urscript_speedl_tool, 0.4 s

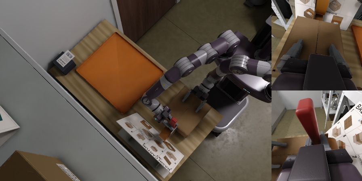R 113 1574 277, 65 39 -65, -66 -12 -74, 26. L 234 1687 430, -57 52 -63, -74 0 67, 94. Base. Camera 2649, -6 95 30, 100 7 0

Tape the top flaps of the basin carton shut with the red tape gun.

speedl(in_tool([-0.003, -0.001, 0.002, 0.06, -0.01, 0.11]), a=5) # right
rq_move(255) # right
speedl(in_tool([0.000, 0.002, 0.000, 0.00, 0.00, 0.00]), a=5) # left
rq_move(0) # left
set_base([0.000, 0.000, 0.000])
